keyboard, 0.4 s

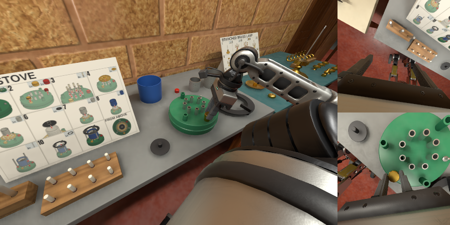R 154 324 366, -25 97 3, 9 -1 100, 29. L -399 146 12, 0 100 0, 70 0 72, 110. Base. Head -46 41. Camera 421, 0 66 75, 100 0 0

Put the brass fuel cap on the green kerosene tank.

R> f10 x10
